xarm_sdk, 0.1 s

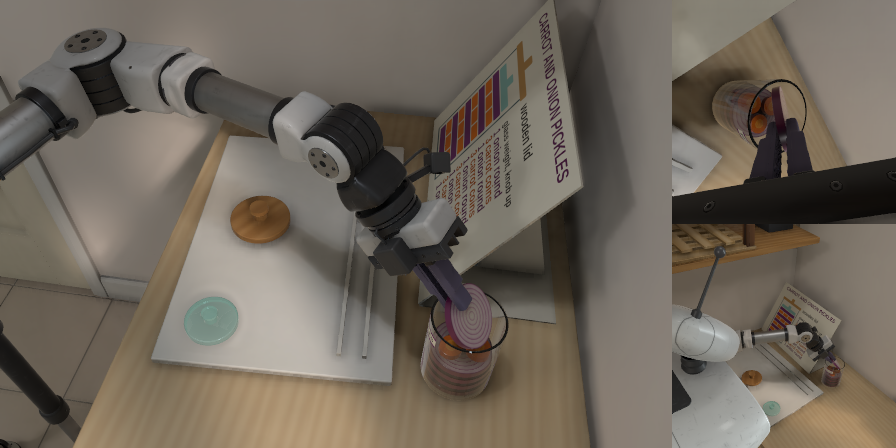R 837 146 149, 62 -26 -74, 68 -29 68, 7. Base. Camera 765 -260 717, -11 66 -75, 99 15 -1
arm.set_servo_cartesian([836.7, 146.3, 149.3, 137.5, 0.0, 67.0])
arm.set_gripper_position(58)
base.move(0.0, 0.0, 0.0)

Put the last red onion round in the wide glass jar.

arm.set_servo_cartesian([840.7, 144.7, 132.0, 134.6, -0.1, 67.0])
arm.set_gripper_position(0)
